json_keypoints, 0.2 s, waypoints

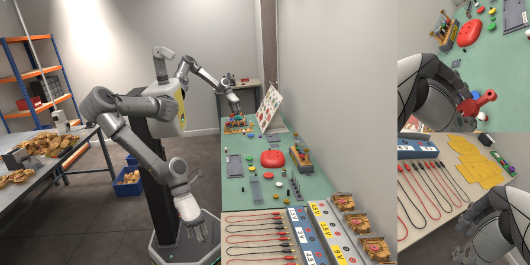R 250 -738 170, 0 0 -100, 43 -90 0, 22, tips 15 31 134, 26 70 136, 7 70 135, -11 43 71. L 433 433 174, 6 2 -100, -54 84 -1, 25, tips 15 -28 134, 25 -68 135, 7 -70 135, -11 -47 60. Base. Camera 394 -1376 807, -13 91 -38, 99 8 -15
{"right": {"points": [250.3, -738.2, 289.7, 241.2, -719.0, 169.7, 259.3, -757.4, 169.6], "thumb": [15.4, 31.4, 134.3], "index": [26.0, 70.2, 135.7], "middle": [6.5, 70.1, 135.0], "ring": [-10.5, 43.2, 71.4]}, "left": {"points": [426.4, 430.6, 293.7, 421.1, 452.4, 173.7, 445.7, 414.2, 174.3], "thumb": [14.8, -27.6, 134.2], "index": [25.4, -68.3, 135.5], "middle": [6.7, -70.0, 135.3], "ring": [-10.9, -46.7, 60.4]}, "base": [0.0, 0.0, 0.000]}

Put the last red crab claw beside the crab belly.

{"right": {"points": [250.0, -738.6, 289.0, 240.8, -719.2, 169.0, 259.0, -757.8, 169.0], "thumb": [15.1, 31.6, 134.2], "index": [26.1, 70.4, 135.7], "ring": [-10.6, 44.0, 70.9]}, "left": {"points": [411.4, 495.4, 293.6, 406.2, 512.3, 173.9, 429.7, 492.4, 174.1], "thumb": [15.8, -45.4, 129.5], "index": [24.5, -59.9, 133.2], "middle": [6.1, -61.3, 131.5], "ring": [-10.9, -46.2, 60.5]}, "base": [0.0, 0.2, 0.000]}
